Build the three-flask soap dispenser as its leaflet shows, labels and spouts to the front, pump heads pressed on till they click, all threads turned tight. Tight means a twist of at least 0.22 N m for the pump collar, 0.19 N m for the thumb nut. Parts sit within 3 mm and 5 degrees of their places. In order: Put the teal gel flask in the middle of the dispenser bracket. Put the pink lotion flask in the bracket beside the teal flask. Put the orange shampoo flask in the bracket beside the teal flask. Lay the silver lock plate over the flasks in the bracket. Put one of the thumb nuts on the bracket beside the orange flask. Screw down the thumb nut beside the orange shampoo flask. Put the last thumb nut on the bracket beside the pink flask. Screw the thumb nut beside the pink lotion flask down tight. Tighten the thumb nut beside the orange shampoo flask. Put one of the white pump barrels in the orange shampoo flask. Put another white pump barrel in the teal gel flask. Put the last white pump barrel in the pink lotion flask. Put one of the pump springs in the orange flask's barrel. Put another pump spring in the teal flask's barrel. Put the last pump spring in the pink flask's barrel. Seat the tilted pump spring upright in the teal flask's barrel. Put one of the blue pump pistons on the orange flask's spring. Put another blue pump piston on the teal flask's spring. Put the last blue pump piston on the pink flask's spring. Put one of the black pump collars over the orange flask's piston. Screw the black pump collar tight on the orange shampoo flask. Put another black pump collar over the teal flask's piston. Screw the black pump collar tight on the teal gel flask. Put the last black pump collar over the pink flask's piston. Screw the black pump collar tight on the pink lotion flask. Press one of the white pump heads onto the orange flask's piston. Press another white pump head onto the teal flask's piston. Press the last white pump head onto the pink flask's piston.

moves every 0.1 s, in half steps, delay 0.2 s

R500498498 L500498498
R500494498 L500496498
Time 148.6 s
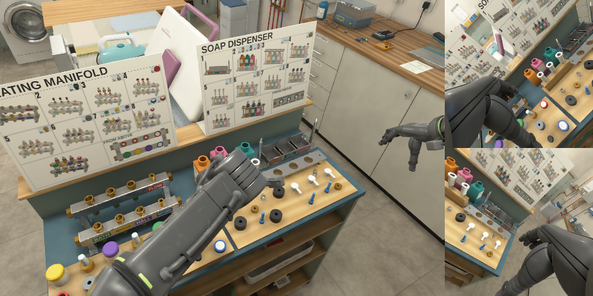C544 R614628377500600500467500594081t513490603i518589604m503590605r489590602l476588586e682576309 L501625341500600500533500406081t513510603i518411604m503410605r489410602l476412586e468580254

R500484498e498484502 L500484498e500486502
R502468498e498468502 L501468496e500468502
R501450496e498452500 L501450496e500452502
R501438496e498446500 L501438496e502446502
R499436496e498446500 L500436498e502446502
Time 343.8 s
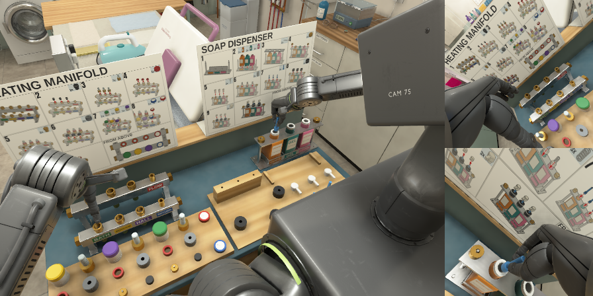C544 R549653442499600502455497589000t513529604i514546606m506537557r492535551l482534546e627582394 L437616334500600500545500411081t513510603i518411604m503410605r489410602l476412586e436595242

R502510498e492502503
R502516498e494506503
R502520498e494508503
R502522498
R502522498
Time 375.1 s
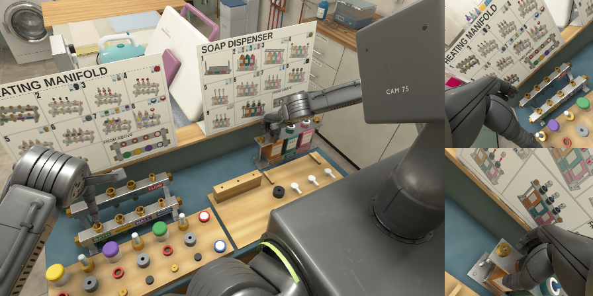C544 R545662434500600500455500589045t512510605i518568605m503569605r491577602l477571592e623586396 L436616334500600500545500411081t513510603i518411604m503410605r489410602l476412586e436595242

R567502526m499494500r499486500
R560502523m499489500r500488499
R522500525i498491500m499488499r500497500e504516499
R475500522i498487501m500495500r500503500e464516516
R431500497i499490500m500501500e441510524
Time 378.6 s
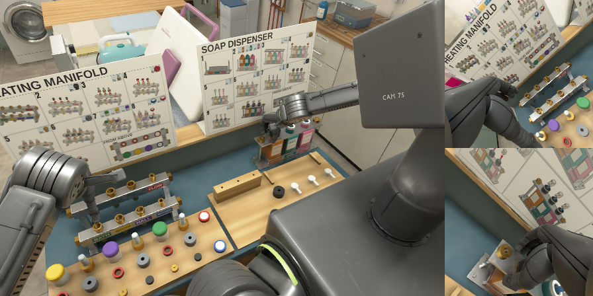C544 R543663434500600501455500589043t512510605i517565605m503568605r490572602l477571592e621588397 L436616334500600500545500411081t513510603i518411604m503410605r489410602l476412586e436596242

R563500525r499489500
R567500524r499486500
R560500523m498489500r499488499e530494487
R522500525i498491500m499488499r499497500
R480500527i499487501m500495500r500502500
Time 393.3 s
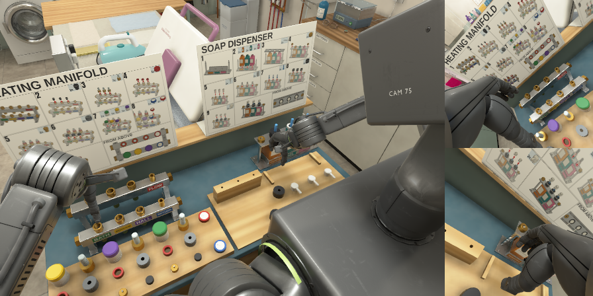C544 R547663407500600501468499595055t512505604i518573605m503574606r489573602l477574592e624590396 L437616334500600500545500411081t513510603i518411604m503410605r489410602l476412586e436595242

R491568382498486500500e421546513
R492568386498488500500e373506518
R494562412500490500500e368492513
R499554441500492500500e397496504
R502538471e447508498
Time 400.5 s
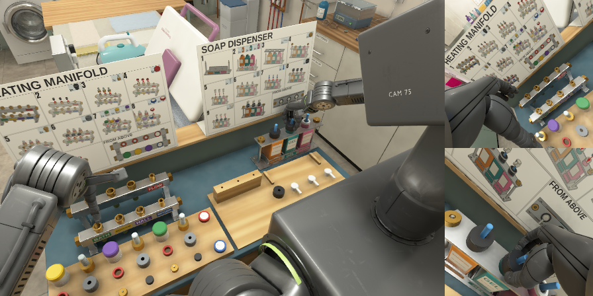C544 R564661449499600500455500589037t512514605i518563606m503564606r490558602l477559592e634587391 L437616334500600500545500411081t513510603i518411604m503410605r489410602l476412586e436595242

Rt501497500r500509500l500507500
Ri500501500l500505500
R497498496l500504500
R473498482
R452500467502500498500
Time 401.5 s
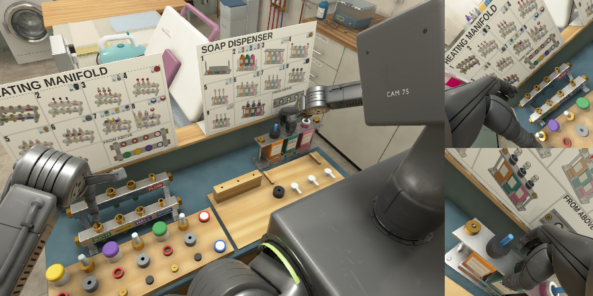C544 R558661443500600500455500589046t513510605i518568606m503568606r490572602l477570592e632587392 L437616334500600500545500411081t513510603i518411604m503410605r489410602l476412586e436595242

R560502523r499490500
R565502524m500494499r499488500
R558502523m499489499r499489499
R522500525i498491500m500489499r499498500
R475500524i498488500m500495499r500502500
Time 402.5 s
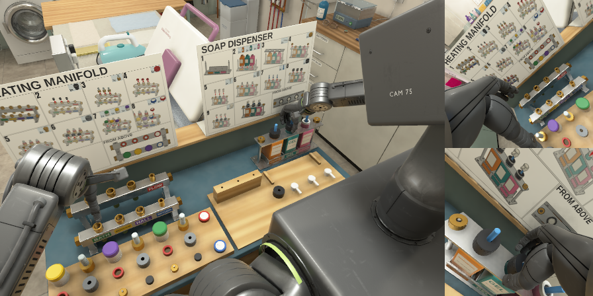C544 R559662445500600500455500589043t513510605i517564605m503567605r489568602l477570592e632589392 L437616335500600500545500411081t513510603i518411604m503410605r489410602l476412586e436595242

R544498499
R555500518
R560502523r499490500
R567502524r499488500
R560502523m499490500r500490500
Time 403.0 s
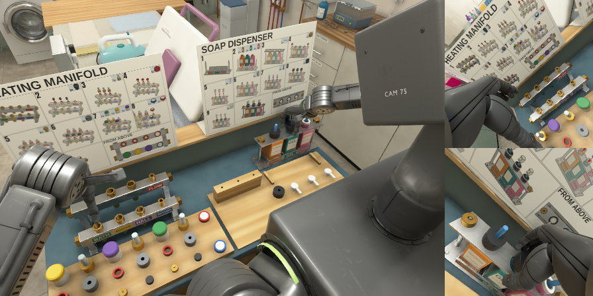C544 R564662445500600500454500589050t513510605i518570606m504576606r490574602l477570592e638589390 L436616334500600500545500411081t513510603i518411604m503410605r489410602l476412586e436595242

R522502525m499490499r500498500
R475500524i499488500r500502500
R429500499i500490499m500501500e439494534
R410500468r500502500
R437498449
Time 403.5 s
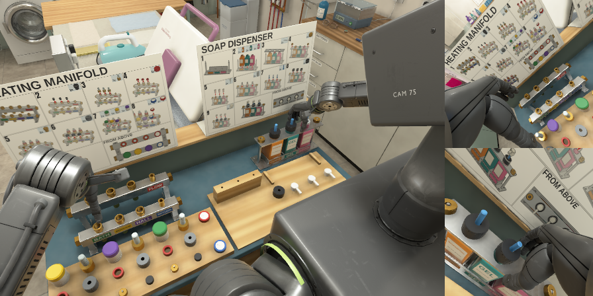C544 R566662449500600500455500589044t513510605i517567605m503566605r489567602l477570592e635590391 L438615334500600500545500411081t513510603i518411604m503410605r489410602l476412586e436595242

R484498450i500502500r500501500
R524498474i500504501
R544500499
R555500518
R561500525r499490500
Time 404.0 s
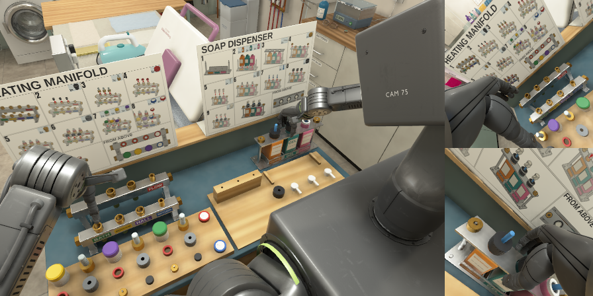C544 R561662442500600501454500589045t513510605i518568605m503568605r491577602l477570592e635590391 L437616334500600500545500411081t513510603i518411604m503410605r489410602l476412586e436595242

R567500526r499488500
R560502523m498490499r499490499
R522502525i498492500m499490499r499497500e489494506
R473500522i498488500m500496499r500502500
R429500499i499490499m500501500
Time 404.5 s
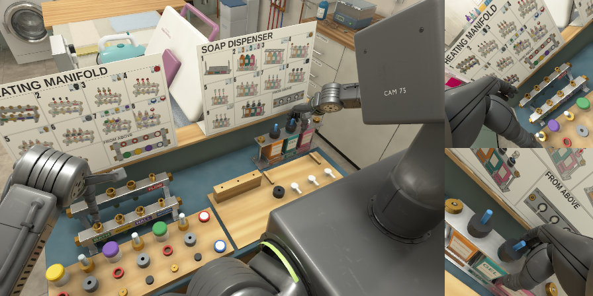C544 R571662448500600500455500589048t513510605i518574605m503567605r489565602l477570592e640590388 L437616334500600500545500411081t513510603i518411604m503410605r489410602l476412586e436595242

R410500468i500493499
R439500449r500501500
R484498450i501502500r500501500
R524496474i501504501
R544498499i500504501
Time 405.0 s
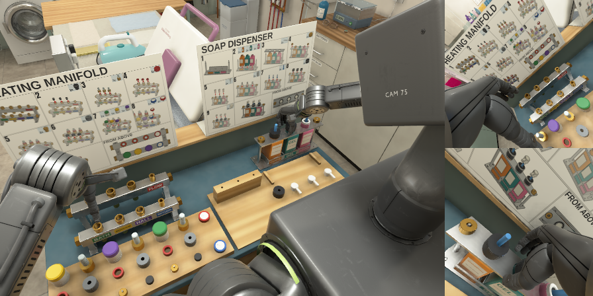C544 R558663444501600500455500589043t513510605i517563605m503568605r489568602l477570592e632590392 L437616334500600500545500411081t513510603i518411604m503410605r489410602l476412586e436595242

R553500518r500494500e524494486
R561500525i500501500r499489500
R567500526r499487500
R560500523m499490500r499490499
R522500525i498492500m500490499r499498500
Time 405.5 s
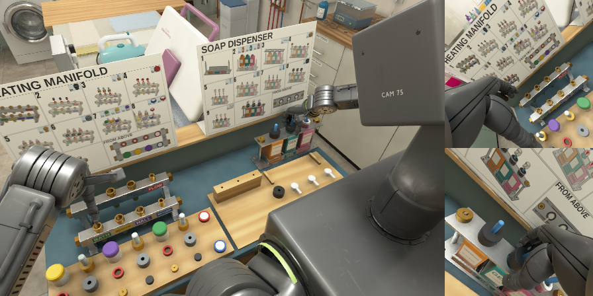C544 R565662446500600500454500589052t513510605i519573605m504576606r490571602l477570592e637589390 L436616334500600500545500411081t513510603i518411604m503410605r489410602l476412586e436595242

R480500527i498488500m500496500r500503500
R465500522i499490500m500501500
Ri500493500
R490498504i501500500
Ri500503500
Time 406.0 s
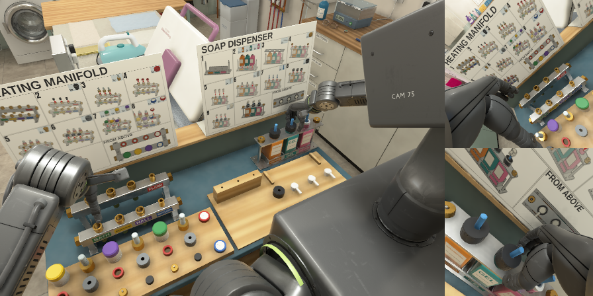C544 R567663451500600500455500589043t513510605i517565605m503567605r489568602l477570592e635589391 L437616334500600500545500411081t513510603i518411604m503410605r489410602l476412586e436595242

Ri500504500
hold
hold
R464500475
R436500453e470498515
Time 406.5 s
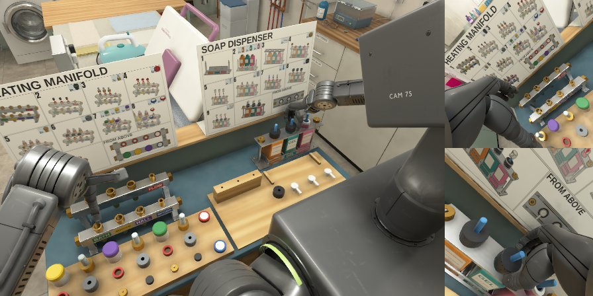C544 R566662451500600500455500589045t513510605i517568605m503568605r490568602l477570592e635589391 L437616334500600500545500411081t513510603i518411604m503410605r489410602l476412586e436595242

R446498442e481496509
R486498450e506496497
R522498474
R542498499
R555500516
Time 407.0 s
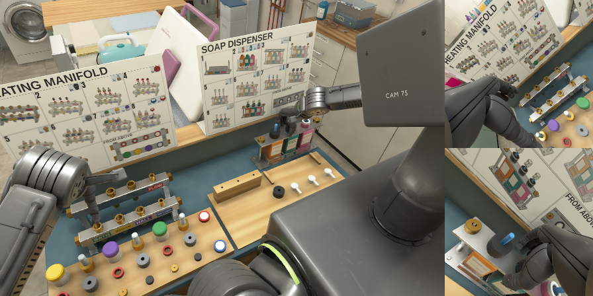C544 R559662443500600501455500589045t513510605i517568605m503568605r490571602l477570592e632589392 L437616334500600500545500411081t513510603i518411604m503410605r489410602l476412586e436595242

R560500523r499490500
R567500524r499488500
R560500523m499490499r499489500
R522500525i499492500m500489499r499498500
R475500524i499488500m500495499r500502500
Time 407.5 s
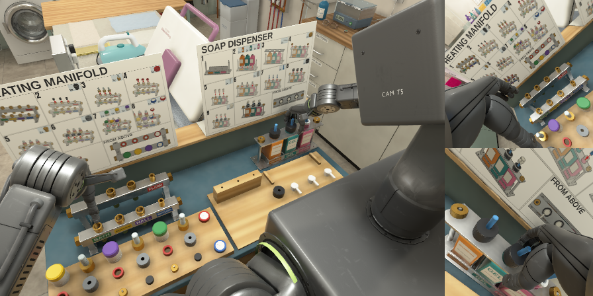C544 R568662447500600500454500589053t513510605i519577605m503573606r490567602l477570592e639589389 L436616334500600500545500411081t513510603i518411604m503410605r489410602l476412586e436596242

R429500499i499490500m500501500r500504500e439496534
R410498468i499493500e444494529
R437498449i500498500
R482496450i500503500
R524498474
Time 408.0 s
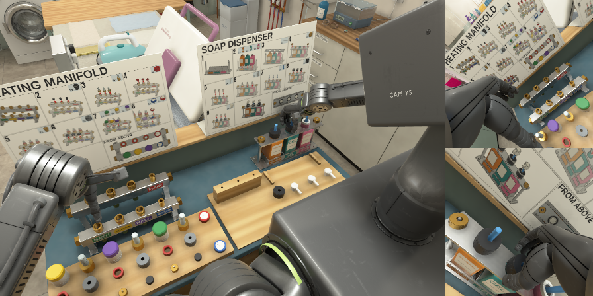C544 R558663445501600500455500589043t513510605i517564605m503568605r489568602l477570592e632589393 L437616335500600500545500411081t513510603i518411604m503410605r489410602l476412586e436595242

R544498499
R555502518r500495500
R561502525498502500500r499490500
R567502526m499494500r499488500
R560502523i500498500m499490500r500490499
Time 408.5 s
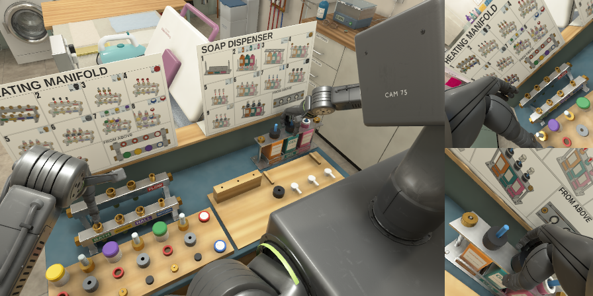C544 R563662444500600501454500589049t513510605i517568605m504575606r490576602l477570592e636589390 L436616334500600500545500411081t513510603i518411604m503410605r489410602l476412586e436595242

R522500525i499492500m499490499r500498500e489492506
R475500522i499488500m500496499r500502500
R429498499i499490500m500501500
R412500467i500493500r500502500
R437498449i500497500
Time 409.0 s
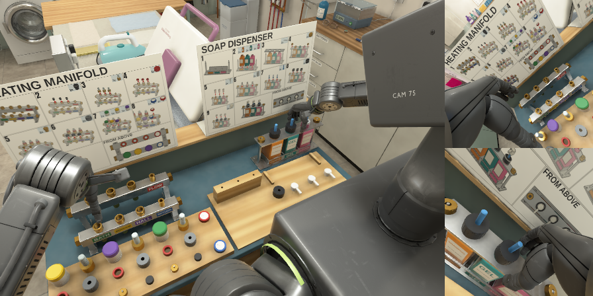C544 R568662450500600500455500589044t513510605i517568605m503566605r490567602l477570592e638589390 L438615334500600500545500411081t513510603i518411604m503410605r489410602l476412586e436595242

R484498450i500502500r500501500
R524498474i500504500
R544500499
R555500518r500494500
R561502525r499490500
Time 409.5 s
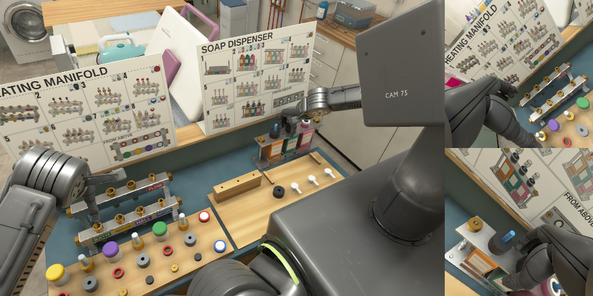C544 R560662442500600500455500589044t513510605i517567605m503568605r491576602l477570592e634589392 L437616334500600500545500411081t513510603i518411604m503410605r489410602l476412586e436595242

R567502526i500501500r499487500e528496483
R560500523m498490499r499489500e517492489
R522500525i499492500m499489499r499498500e491496506
R480500527i499488500m500496499r500502500e461500522
R465500522i499490500m500501500r500504500e455498525
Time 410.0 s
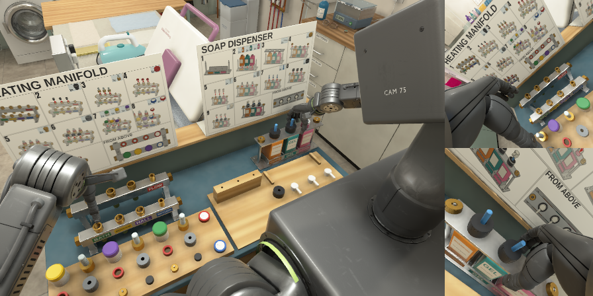C544 R571662448500600500455500589048t513510605i518574605m503567605r489564602l477570592e640589388 L437616334500600500545500411081t513510603i518411604m503410605r489410602l476412586e436595242

R474500512i500494500e474498514
Ri500500501
Ri500503500
hold
Ri500502500
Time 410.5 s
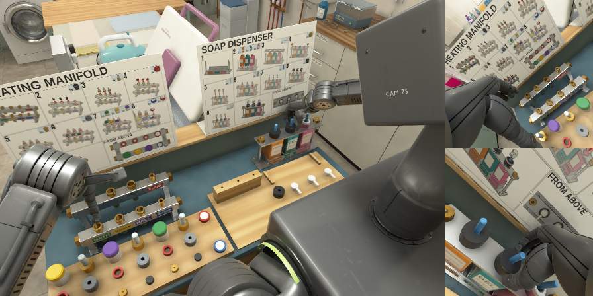C544 R566663451500600499455501589044t513510605i517565606m503568605r489568602l477570592e634588391 L437616334500600500545500411081t513510603i518411604m503410605r489410602l476412586e436595242

hold
R480498487
R448498464
R441498447
R467498443
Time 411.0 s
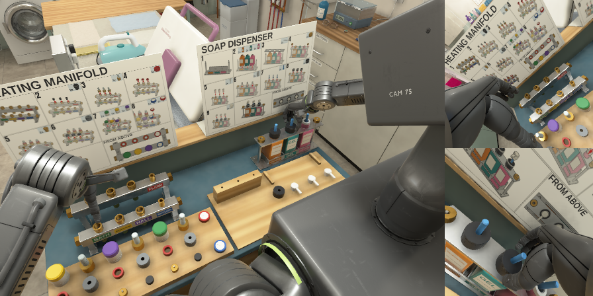C544 R563662449500600500455500589045t513510605i517568606m503568605r489568602l477570592e633589392 L437616334500600500545500411081t513510603i518411604m503410605r489410602l476412586e436595242

R504498461
R535500488
R550500510
R558502521r499493500e524496486
R565504524r499490500e524496486
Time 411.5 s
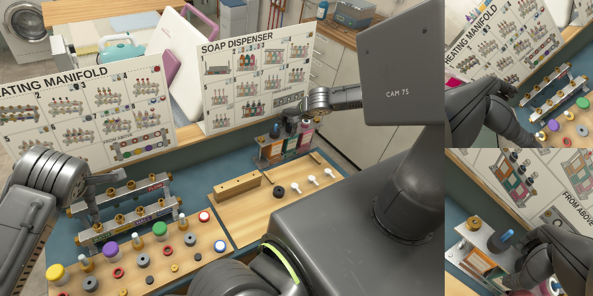C544 R560662443500600500454500589046t513510605i517568606m503568605r490576602l477570592e634589391 L437616334500600500545500411081t513510603i518411604m503410605r489410602l476412586e436595242

R567504524m499492500r500490500e522494486
R546504525m499489499e509500494
R503502530i497490500m500489499r500501500e476502514
R454500513i498488500m500497500e450500528
R416500481i499492499m500502500r500503500e440498532
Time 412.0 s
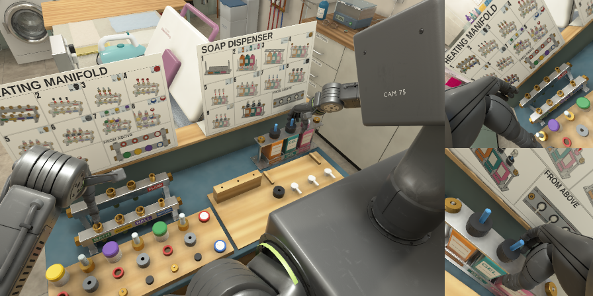C544 R570662449500600500455500589046t513510605i518572605m503566605r490566602l477570592e639589389 L437616334500600500545500411081t513510603i518411604m503410605r489410602l476412586e436595242

R422498456
R459498446i500501500
R504498461i501503501
R536498486i501503501
R550500510
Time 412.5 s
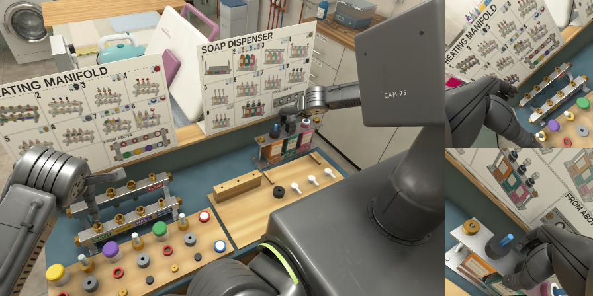C544 R558662443500600500455500589044t513510605i517565605m503568605r490569602l477570592e632588393 L436616334500600500545500411081t513510603i518411604m503410605r489410602l476412586e436595242

R558502523i500501500r499493500
R565506528r498492500
R572508531r498491500
R549512529m497493501r499495500
R507514533m498491500r500501500e470494517
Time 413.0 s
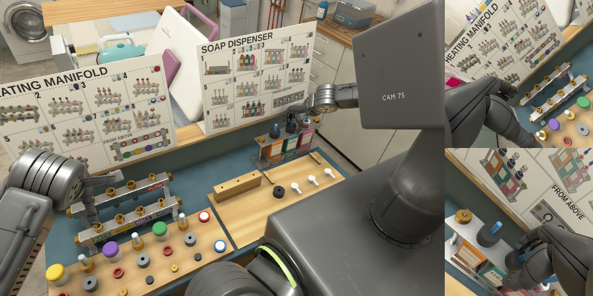C544 R566661445499600501453499588049t513510605i519569606m506574605r490568602l477570592e638589389 L436616333500600500545500411081t513510603i518411604m503410605r489410602l476412586e436595242

R473514524i497494500m499497500
R467518511m500501500
R478520499i498503501r500501500
R489520494i500507501
Ri500506501
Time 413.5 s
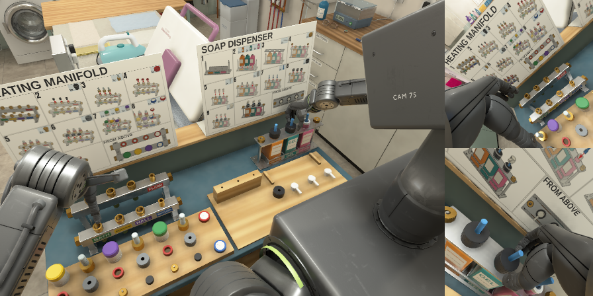C544 R566661450499600501455499589041t513510605i516560604m503567605r489568602l477570592e635588391 L437616334500600500545500411081t513510603i518411604m503410605r489410602l476412586e436595242

Ri501502500
hold
hold
hold
hold
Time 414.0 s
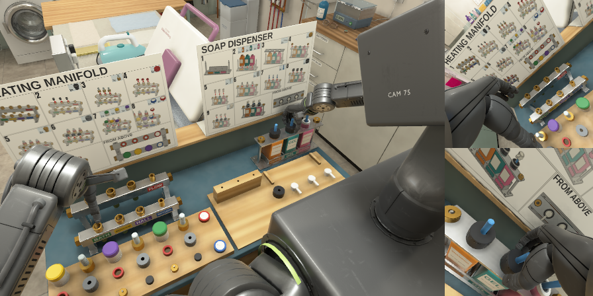C544 R565663449500600500455500589045t513510605i517568605m503568605r489568602l477570592e634589392 L437616334500600500545500411081t513510603i518411604m503410605r489410602l476412586e436595242

hold
R502498500t500503500i500497500m500497500r500497500l500497500
R502498500t500505500i500495500m500495500r500495500l500495500
Rt500505500i500495500m500495500l500495500
Rt500505500i500495500m500495500r500495500l500495500
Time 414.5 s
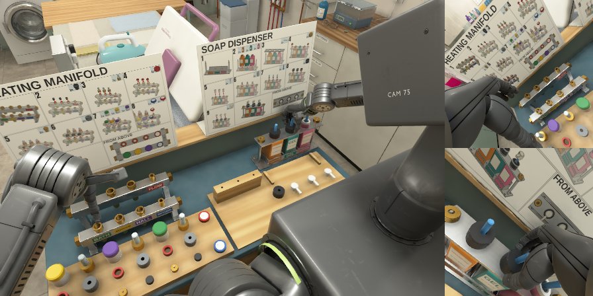C544 R565664450500600500455500589041t513512605i517566605m503566605r489566602l477568592e634589392 L437616334500600500545500411081t513510603i518411604m503410605r489410602l476412586e436595242

Rt500504500i500495500m500495500r500495500l500495500
Rt500499500i500497500m500495500l500495500
Ri500500499m500497500r500496500l500495500
R502500498500502500500t501512498i500495499m500498499r500496500l500496500
R502500498500510500500t502524494i500489497m500497498
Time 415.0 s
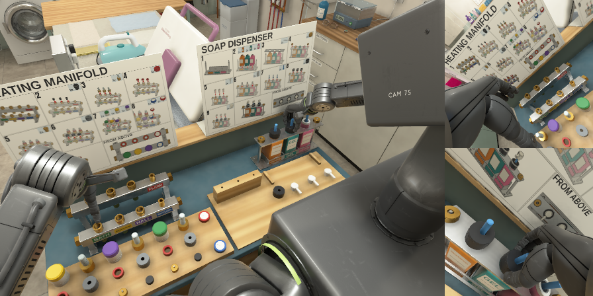C544 R565664450500600500455500589035t513513605i517562605m503560606r489559602l477560592e634589392 L437616334500600500545500411081t513510603i518411604m503410605r489410602l476412586e436595242

R502498498500518500500i500489498m500496498
R502498498502524500500i499488498m501494498r500499500l500499500
R502498500502526500500i499487497m501493498r500499500
R502498500500526500500t503521494i499486497m500492498
R502498500500526500500t505525493i499485496m500491498
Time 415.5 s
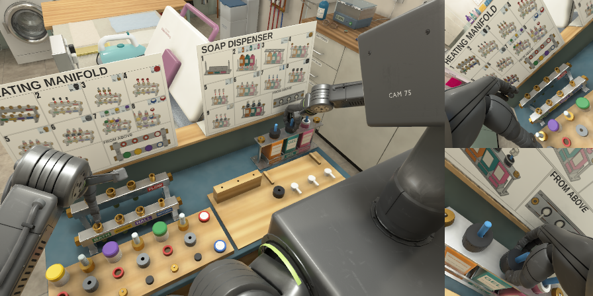C544 R565664450500600500465500594032t511517604i518562605m504561605r489556602l477557592e633589392 L437616334500600500545500411081t513510603i518411604m503410605r489410602l476412586e436595242

R502498500500526500500t506527491i499484496
R502498500500526500500t508528491m500490497
R504498499500528500500
R504498497500528500500t510528491
R502498498500528500500
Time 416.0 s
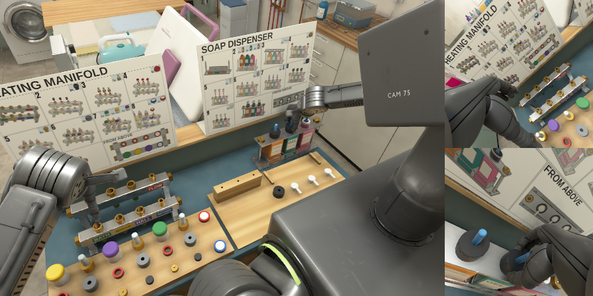C544 R565664450500600500485500599031t508517604i519560605m504561605r489555602l477557592e631590393 L437616334500600500545500411081t513510603i518411604m503410605r489410602l476412586e436595242

R502498498500528500500e475496510
R502498500500528500500t513528491
R502498500500528500500
R504498499500528498500
R504500499500526498500t514528491i497485496
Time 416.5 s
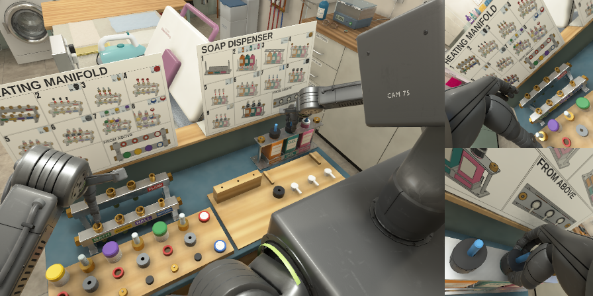C544 R565664450500600500504500600030t508518604i520560605m504561605r489555602l477557592e628590394 L437616334500600500545500411081t513510603i518411604m503410605r489410602l476412586e436595242

R504500499500520500500
hold
Rt515529490
hold
hold
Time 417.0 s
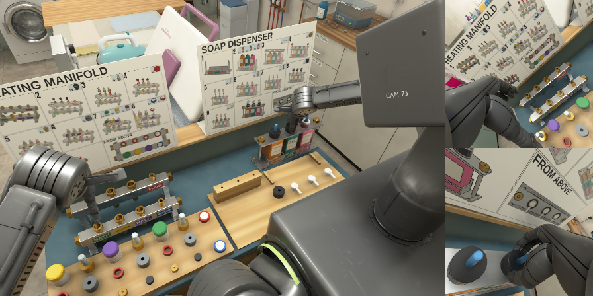C544 R564664450500600500517500599030t509517604i519559605m504561605r489555602l477557592e624590396 L437616334500600500545500411081t513510603i518411604m503410605r489410602l476412586e436595242

Rt508515497i498493498m500494498
Rt499500500i500499500m500499500
Rt499499500i500501500m500501500r500501500l500501500
R506500497t500499500i500502500m500502500r500502500l500502500
Rt501499500i500502500m500503500r500503500l500503500
Rt501498500i500502500m500503500r500504500l500504500
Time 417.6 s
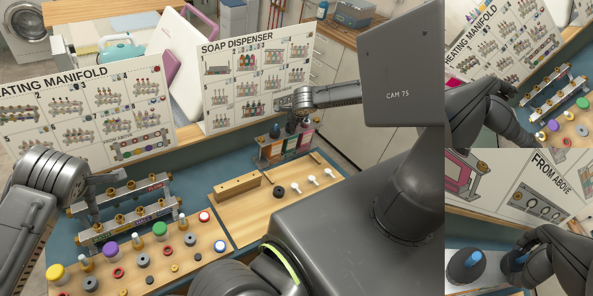C544 R565664450500600500518500598035t508515604i520561605m504563606r489556602l477558592e624590396 L437616334500600500545500411081t513510603i518411604m503410605r489410602l476412586e436595242

Rt502492500i499508500m500508500r500511500l500511500
Rt503490500i498513500m500511500r500513501l500515500
Rt503492500i498509500m500507500r500513500
Rt502496500
Rt501499500l500501500
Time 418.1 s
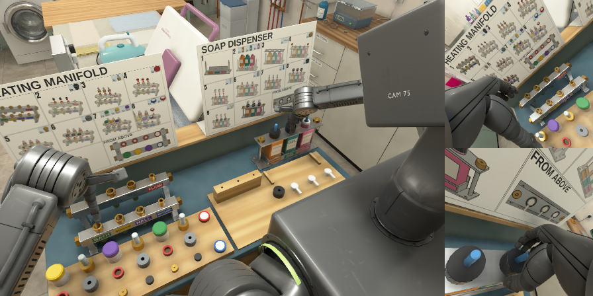C544 R565664450500600500518500598053t511507604i519572606m504573606r489568603l477572592e625590396 L437616334500600500545500411081t513510603i518411604m503410605r489410602l476412586e436595242

Rt501500500
R502484498500498500500
R502460498
R501430496500494500500
R498404488500490500500e522458488
R490418463500486500500
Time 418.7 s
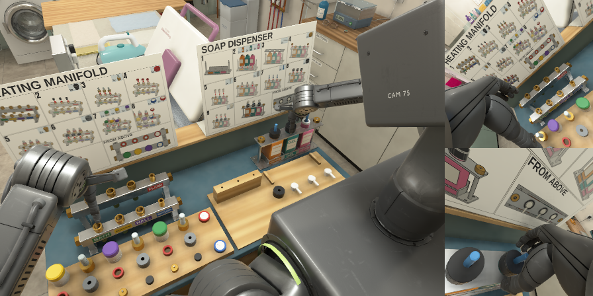C544 R565661450500600500517500598056t512505604i518574606m504574606r489574602l477575592e625589395 L437616334500600500545500411081t513510603i518411604m503410605r489410602l476412586e436595242

R483466430500486500500
R474520403500486500500
R471552391498486500500
R470564387498488500500
R470566387498488500500e480522511
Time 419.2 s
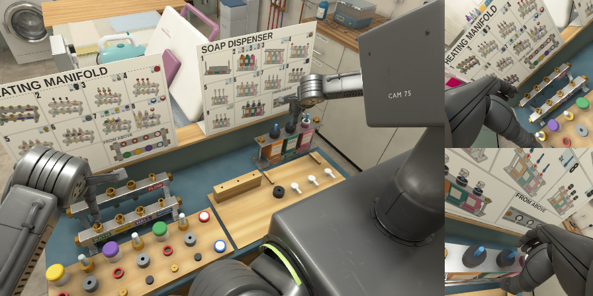C544 R561651437500600501508499600056t512505604i518574606m504574606r489574602l477575592e630585393 L437616334500600500545500411081t513510603i518411604m503410605r489410602l476412586e436595242

R470566387500488500500
R470566387500488500500
R470568387498488500500e452536518
R471568391498486500500e434530519
R476570411498488500500e436530516
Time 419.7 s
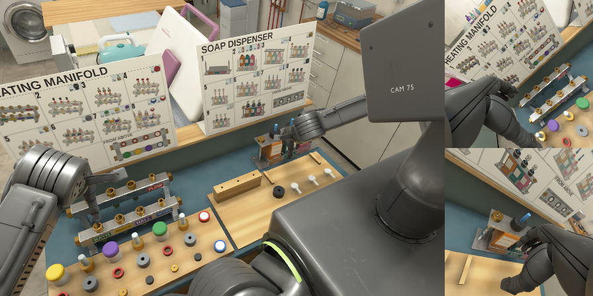C544 R555664416500600501499499600056t512505604i518574606m504574606r489574602l477575592e625590395 L437616334500600500545500411081t513510603i518411604m503410605r489410602l476412586e436594242

R484572438498490500500e447536510
R494570462498492500500e462540504
R499564482500492500500e480538501
R503548493e490528500
Re494516499
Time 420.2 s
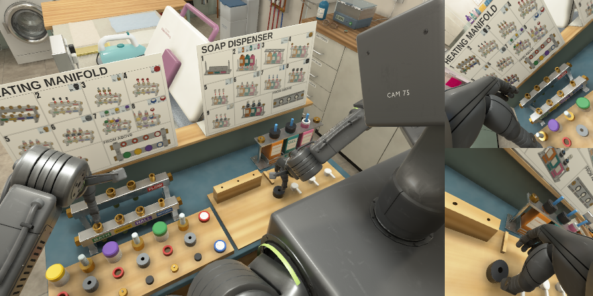C544 R550680398500600500491500600056t512505604i518574606m504574606r489574602l477575592e613598398 L437616334500600500545500411081t513510603i518411604m503410605r489410602l476412586e436595242

R502510498
hold
hold
hold
R504514499t500506500i500496500m500495500r500495500l500496500
